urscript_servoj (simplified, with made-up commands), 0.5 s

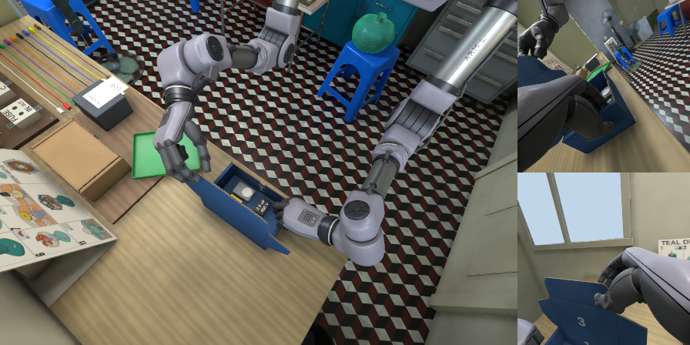R joints 20 -4 104 37 -64 12, 617 -93 1056, 21 74 -64, 95 0 31, 19, tips 15 31 124, 22 65 125, 5 65 125, -11 40 66, -27 37 59. L joints 25 -1 74 53 -94 -84, 522 91 856, 4 -30 -95, 1 95 -30, 19, tips 16 -30 124, 22 -65 125, 5 -64 125, -11 -40 65, -27 -38 59. Torso joints 520. Base. Camera 748 111 1506, -39 -21 -89, -58 81 6
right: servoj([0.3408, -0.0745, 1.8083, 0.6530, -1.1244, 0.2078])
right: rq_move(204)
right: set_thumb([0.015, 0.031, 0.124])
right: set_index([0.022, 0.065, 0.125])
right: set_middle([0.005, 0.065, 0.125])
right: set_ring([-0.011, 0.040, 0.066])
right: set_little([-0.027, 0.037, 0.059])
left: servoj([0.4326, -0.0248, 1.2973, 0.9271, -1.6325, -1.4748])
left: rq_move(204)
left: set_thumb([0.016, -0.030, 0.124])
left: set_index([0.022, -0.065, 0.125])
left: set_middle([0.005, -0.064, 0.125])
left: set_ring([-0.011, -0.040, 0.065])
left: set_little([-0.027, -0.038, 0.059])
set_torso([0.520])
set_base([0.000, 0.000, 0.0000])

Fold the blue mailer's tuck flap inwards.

right: servoj([0.3399, -0.1043, 1.7803, 0.6342, -1.1053, 0.1829])
right: rq_move(205)
right: set_index([0.022, 0.063, 0.125])
right: set_middle([0.005, 0.064, 0.125])
right: set_ring([-0.011, 0.041, 0.066])
right: set_little([-0.027, 0.038, 0.059])
left: servoj([0.4353, -0.0285, 1.2955, 0.9169, -1.6364, -1.4785])
left: rq_move(198)
left: set_thumb([0.015, -0.029, 0.125])
left: set_index([0.022, -0.064, 0.125])
left: set_middle([0.005, -0.065, 0.125])
left: set_ring([-0.011, -0.040, 0.067])
left: set_little([-0.027, -0.038, 0.060])
